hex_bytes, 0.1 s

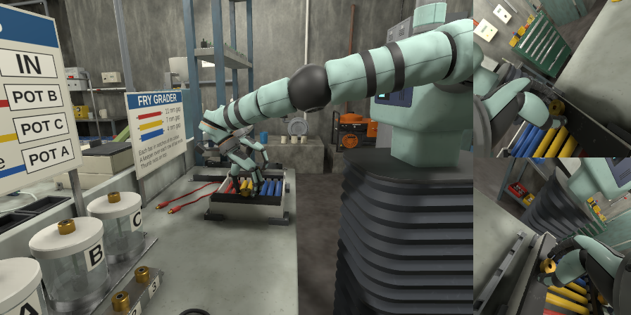R 58 268 853, 0 100 -1, 89 0 -46, 34, tips 13 16 105, 18 63 105, 3 63 105. L 14 270 650, 0 100 0, -87 0 49, 34, tips 13 -16 105, 18 -63 106, 3 -63 106. Base. Camera 1229, -1 26 97, 100 4 0

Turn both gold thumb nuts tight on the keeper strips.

8027F780180780152A9928008008008008008008008008007FA7FB8047FD80A55092C800800800800800800800800800800800800
